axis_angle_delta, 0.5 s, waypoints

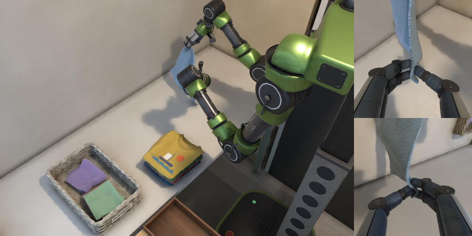R 690 -131 1132, 43 48 -76, -3 86 52, 0, tips 0 -4 141, 12 4 143, -12 4 144. L 561 -26 1038, 56 -47 -68, -75 -64 -17, 0, tips 0 8 143, 12 -9 145, -12 -8 144. Base. Camera -140 978 2050, 44 -54 -72, -77 -64 1

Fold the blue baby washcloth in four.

right position: 0.5 0.4 -3.0; rotation: 0.81 0.29 -0.50 12.5; thumb: 0.0 2.0 -1.3; index: 0.0 -1.6 -0.9; middle: 0.0 -1.7 -1.0
left position: -0.1 2.8 1.3; rotation: 0.79 0.11 0.61 11.0; thumb: 0.0 -2.4 -1.5; index: 0.0 2.1 -1.1; middle: 0.0 1.9 -1.0
base: 0.0 0.0 0.0
